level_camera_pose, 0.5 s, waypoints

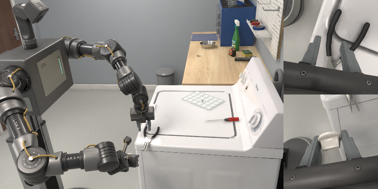R -118 774 965, 17 57 80, 98 0 -21, 39. L -51 735 1141, 2 98 21, 100 -1 -5, 38. Camera 775, -4 43 90, 100 9 0
R471693491517557580598500479039 L487684535502598521600499495038

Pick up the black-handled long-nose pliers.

R471693491517557580598500479029 L490682537518597518578497438097
